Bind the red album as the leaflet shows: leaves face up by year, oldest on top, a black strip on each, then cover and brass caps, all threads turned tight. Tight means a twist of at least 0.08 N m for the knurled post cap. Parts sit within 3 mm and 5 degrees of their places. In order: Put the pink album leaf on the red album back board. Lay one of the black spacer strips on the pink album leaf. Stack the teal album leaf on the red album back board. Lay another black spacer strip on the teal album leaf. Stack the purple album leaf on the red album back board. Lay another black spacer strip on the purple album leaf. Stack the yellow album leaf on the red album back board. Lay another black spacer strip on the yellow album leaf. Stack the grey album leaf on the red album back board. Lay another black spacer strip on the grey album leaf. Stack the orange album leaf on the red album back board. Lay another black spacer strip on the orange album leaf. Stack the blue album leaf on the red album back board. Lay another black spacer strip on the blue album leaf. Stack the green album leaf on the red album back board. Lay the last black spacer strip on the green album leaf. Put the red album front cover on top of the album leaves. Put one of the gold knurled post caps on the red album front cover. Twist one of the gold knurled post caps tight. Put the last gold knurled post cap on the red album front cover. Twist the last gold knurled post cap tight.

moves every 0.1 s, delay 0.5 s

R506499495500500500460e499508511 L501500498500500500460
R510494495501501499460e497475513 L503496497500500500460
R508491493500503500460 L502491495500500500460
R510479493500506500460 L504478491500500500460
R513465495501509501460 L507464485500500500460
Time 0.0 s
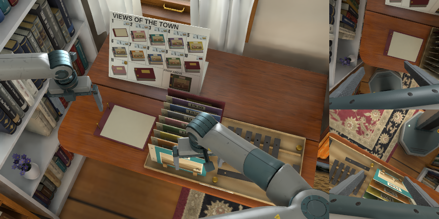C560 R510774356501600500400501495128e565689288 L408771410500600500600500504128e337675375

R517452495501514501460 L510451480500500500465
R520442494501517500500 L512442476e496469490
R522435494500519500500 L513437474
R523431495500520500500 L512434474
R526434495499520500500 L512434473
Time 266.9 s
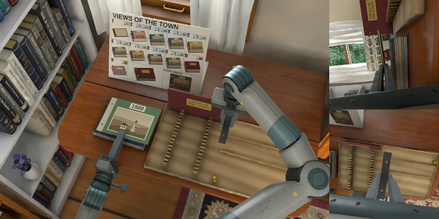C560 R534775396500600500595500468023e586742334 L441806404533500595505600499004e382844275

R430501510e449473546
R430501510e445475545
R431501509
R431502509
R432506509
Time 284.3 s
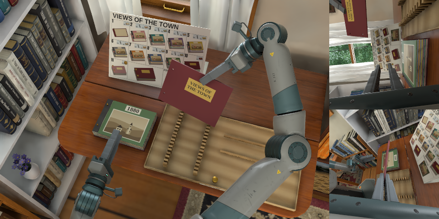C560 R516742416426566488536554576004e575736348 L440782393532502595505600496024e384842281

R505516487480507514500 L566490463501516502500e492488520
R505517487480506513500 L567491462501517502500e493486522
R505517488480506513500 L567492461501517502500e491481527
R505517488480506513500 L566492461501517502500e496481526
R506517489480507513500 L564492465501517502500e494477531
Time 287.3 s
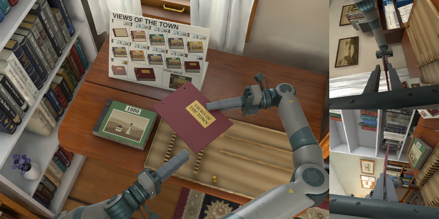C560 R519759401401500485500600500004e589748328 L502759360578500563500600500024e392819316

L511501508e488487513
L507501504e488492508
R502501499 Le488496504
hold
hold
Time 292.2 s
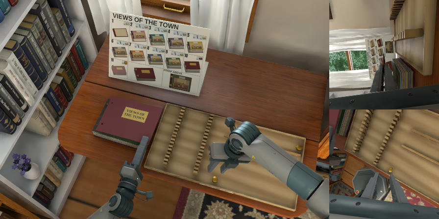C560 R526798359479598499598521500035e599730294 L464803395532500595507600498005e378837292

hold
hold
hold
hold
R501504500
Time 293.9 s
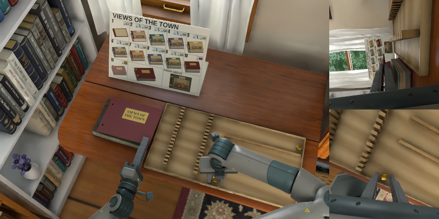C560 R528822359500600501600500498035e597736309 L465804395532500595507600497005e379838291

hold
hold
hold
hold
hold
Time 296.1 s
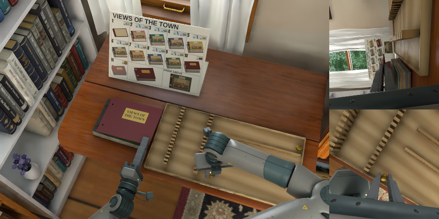C560 R523815362500600500599500513021e596739313 L465804395532500595507600497005e379838291

R474481519500475500500
R474482519500475500500
R473486520500475500500
R473490521500475500500
R471494522500475501500
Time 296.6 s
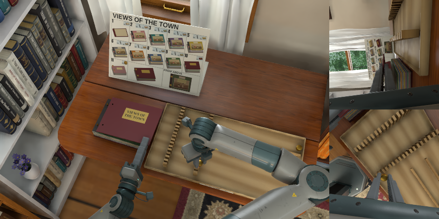C560 R512805370500600500588500547021e590746327 L465804395532500595507600497005e379838291

R470497522500475501500
R469500523500475500500e457507544 L501500500
R469501523500475500500e457500542
R469501523500475500500e458495539
R469501523500475500500e460489536
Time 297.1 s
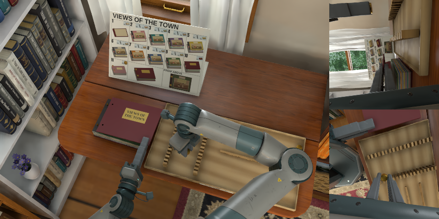C560 R500799379501600500565500576021e580751342 L465804395532500595507600497005e379837291

R469501523501475501500e458491534
R469501524501475501500e456495533
R469501524501475501500e457490531
R469501523501476500500e456488530
R469501523501476500500
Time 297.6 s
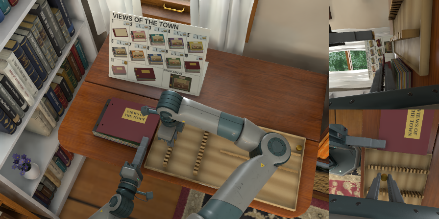C560 R486798391501600499530501595021e565753358 L464804395532500595507600497005e379837291

R469501523500475500500
R469501523500475501500
R469501523500475501500
R469501523501475501500
R469501523501475500500
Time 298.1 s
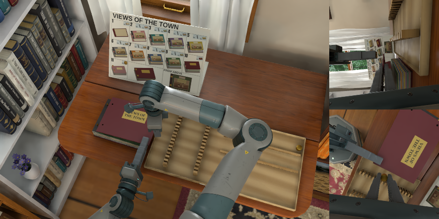C560 R474798400501600500497500600021e555750367 L464804395532500595507600497005e379838291

R469501523501475500500
R469500523501475500500
R469501524501475500500
R470502524501475500500
R470503523501475500500
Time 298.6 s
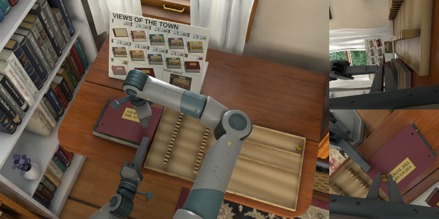C560 R460798410500600499461501592021e541749375 L465804395532500595507600497005e379838291

R469504522501475501500
R469505522501476501500
R470506522501476500500
R474506520501478500500
R478505517501481500500
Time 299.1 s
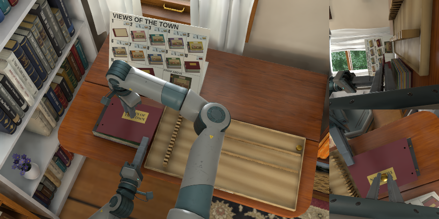C560 R447798421501600500430501572021e525748381 L464804395532500595507600497005e379838291

R484504512500487500500
R490503508500491500500
R495502504
hold
hold
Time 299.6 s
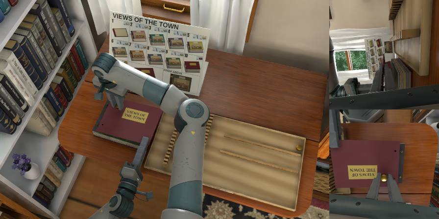C560 R434800431501600500410501544021e510747385 L464804395532500595507600497005e379838291

hold
hold
hold
R502500499
hold
hold
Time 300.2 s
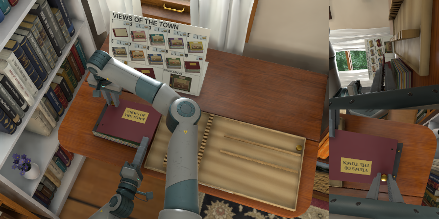C560 R430801434501600500406501534021e503747386 L464804395532500595507600497005e379838291

R501500499 L500501500
R501500499 L497501501501500501500
L493501503
L490502504
L488502505
L488503505
L490503504
L493504502
L497505501
L499506500501500501500
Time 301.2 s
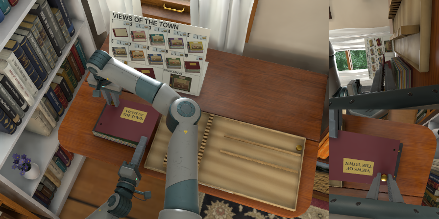C560 R430801434501600500406501534021e503747386 L462804396532500595507600498005e376837292

L501507500
L501507500
L501506500
L501505500
hold
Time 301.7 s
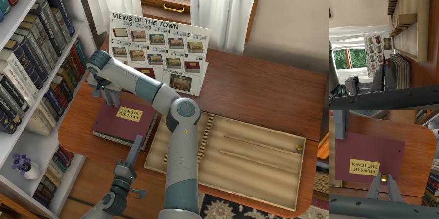C560 R430801434501600500406501534021e503747386 L458806398532500595507600498005e373837292

hold
hold
hold
hold
L501501499501500500510
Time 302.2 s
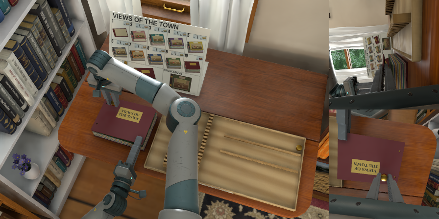C560 R430801434501600500406501534021e503747386 L458808398532500595506600498005e373838290

L501501499501500500508
hold
hold
hold
L503501498
L505501496e491499499
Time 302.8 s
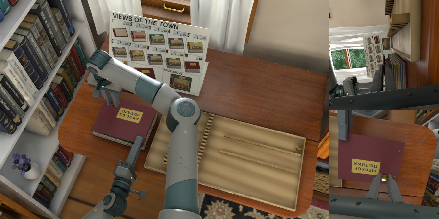C560 R430801434501600500406501534021e503747386 L458808398532499595506600498015e373838290

L510501492
L513501489
L515501486
L515500486
L513500488
L510501491
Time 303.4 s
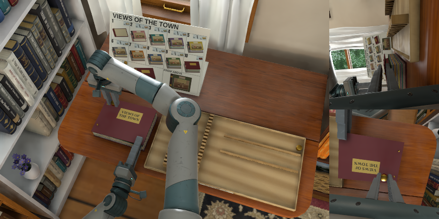C560 R430801434501600500406501534021e503747386 L458808397532499595506600499013e373838290

hold
hold
hold
hold
R500501500500498501500 L501501498500500500512
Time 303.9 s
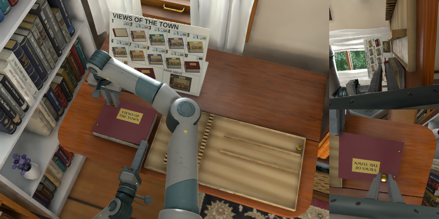C560 R430801434501600500406501534021e503747386 L463808392532499595506600499013e377839287

R499502501500495501500 L500500495
R496505502500490500500 L498497489
R494507504501485500500 L496495484
R491509505501481500500 L495492478
R490510507501478500500 L493491474
R489510507500476500500 L493490471
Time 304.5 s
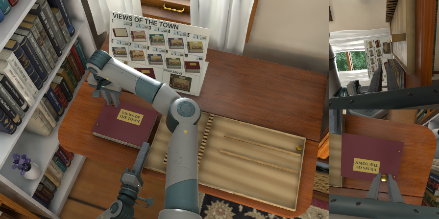C560 R430801434501600500406501533021e503747386 L465808391532499595506600499017e378840286

R488510508500476500500 L492490471
R489510507500477500500 L493491473
R491510506501479500500 L494493477
R493509504501484500500 L496495483
R496508503500489501500 L498497489
